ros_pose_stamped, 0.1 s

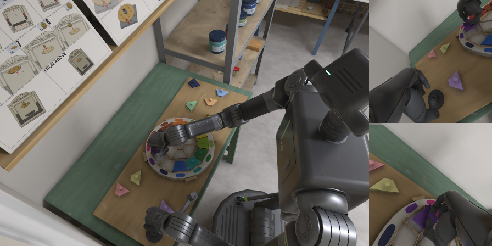R 526 -110 65, 0 0 -100, 93 -37 0, 2, tips 18 34 106, 18 57 108, 6 45 63, -11 43 56, -22 42 51. L 442 191 105, 0 0 -100, -94 34 0, 14, tips 17 -27 106, 17 -68 108, 6 -44 74, -10 -40 66, -21 -39 59. Base. Camera 268 398 1051, 14 -56 -82, -98 -16 -6
right_pose: {position: {x: 0.5258, y: -0.1098, z: 0.0648}, orientation: {x: 0.827, y: 0.562, z: 0.000, w: 0.001}}
right_gripper: {position: 0.0022}
right_thumb: {thumb_x: 0.0175, thumb_y: 0.0338, thumb_z: 0.1060}
right_index: {index_x: 0.0184, index_y: 0.0573, index_z: 0.1080}
right_middle: {middle_x: 0.0063, middle_y: 0.0448, middle_z: 0.0625}
right_ring: {ring_x: -0.0105, ring_y: 0.0430, ring_z: 0.0557}
right_little: {little_x: -0.0220, little_y: 0.0419, little_z: 0.0511}
left_pose: {position: {x: 0.4421, y: 0.1905, z: 0.1053}, orientation: {x: -0.573, y: 0.819, z: 0.002, w: 0.001}}
left_gripper: {position: 0.0141}
left_thumb: {thumb_x: 0.0174, thumb_y: -0.0266, thumb_z: 0.1064}
left_index: {index_x: 0.0171, index_y: -0.0678, index_z: 0.1078}
left_middle: {middle_x: 0.0060, middle_y: -0.0436, middle_z: 0.0741}
left_ring: {ring_x: -0.0096, ring_y: -0.0405, ring_z: 0.0663}
left_little: {little_x: -0.0212, little_y: -0.0389, little_z: 0.0593}
base: {forward: 0.0000, left: 0.0000, turn_left: 0.000}

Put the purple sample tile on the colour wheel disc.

right_pose: {position: {x: 0.5269, y: -0.1005, z: 0.0497}, orientation: {x: 0.840, y: 0.543, z: 0.002, w: 0.002}}
right_gripper: {position: 0.0000}
right_thumb: {thumb_x: 0.0178, thumb_y: 0.0392, thumb_z: 0.1039}
right_index: {index_x: 0.0197, index_y: 0.0506, index_z: 0.1045}
right_middle: {middle_x: 0.0064, middle_y: 0.0448, middle_z: 0.0625}
right_ring: {ring_x: -0.0108, ring_y: 0.0434, ring_z: 0.0554}
right_little: {little_x: -0.0213, little_y: 0.0411, little_z: 0.0509}
left_pose: {position: {x: 0.4422, y: 0.1898, z: 0.1058}, orientation: {x: -0.573, y: 0.819, z: 0.002, w: 0.002}}
left_gripper: {position: 0.0145}
left_thumb: {thumb_x: 0.0173, thumb_y: -0.0266, thumb_z: 0.1065}
left_index: {index_x: 0.0168, index_y: -0.0683, index_z: 0.1070}
left_middle: {middle_x: 0.0057, middle_y: -0.0440, middle_z: 0.0739}
left_ring: {ring_x: -0.0097, ring_y: -0.0405, ring_z: 0.0659}
left_little: {little_x: -0.0210, little_y: -0.0388, little_z: 0.0593}
base: {forward: 0.0000, left: -0.0001, turn_left: 0.000}
